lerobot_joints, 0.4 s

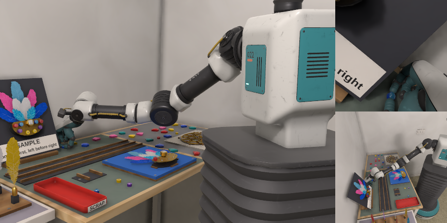R joints 34 39 52 15 -56 30, 514 -649 -5, 0 -1 -100, 68 -74 1, 3, tips 18 34 106, 19 59 107, 6 44 69, -10 40 61, -21 39 55. Torso joints 317. Base. Camera 499 686 391, -29 -94 -18, -96 28 4
{"j1.pos": 33.7, "j2.pos": 39.3, "j3.pos": 52.3, "j4.pos": 15.0, "j5.pos": -56.1, "j6.pos": 30.1, "grip.pos": 3, "thumb_x.pos": 18.0, "thumb_y.pos": 33.7, "thumb_z.pos": 105.7, "index_x.pos": 18.9, "index_y.pos": 58.5, "index_z.pos": 107.3, "middle_x.pos": 6.2, "middle_y.pos": 43.8, "middle_z.pos": 69.2, "ring_x.pos": -9.5, "ring_y.pos": 39.8, "ring_z.pos": 61.3, "little_x.pos": -20.7, "little_y.pos": 39.4, "little_z.pos": 55.3, "t1.pos": 317.1, "forward.pos": 0.0, "left.pos": 0.0, "turn_left.pos": 0.0}

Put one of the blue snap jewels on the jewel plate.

{"j1.pos": 33.5, "j2.pos": 39.3, "j3.pos": 52.3, "j4.pos": 15.2, "j5.pos": -56.2, "j6.pos": 30.1, "grip.pos": 1, "thumb_x.pos": 17.9, "thumb_y.pos": 36.7, "thumb_z.pos": 104.7, "index_x.pos": 19.1, "index_y.pos": 55.0, "index_z.pos": 106.2, "middle_x.pos": 6.2, "middle_y.pos": 44.3, "middle_z.pos": 65.2, "ring_x.pos": -9.5, "ring_y.pos": 40.3, "ring_z.pos": 58.8, "little_x.pos": -20.9, "little_y.pos": 40.7, "little_z.pos": 53.0, "t1.pos": 318.9, "forward.pos": 0.0, "left.pos": 0.2, "turn_left.pos": 0.0}
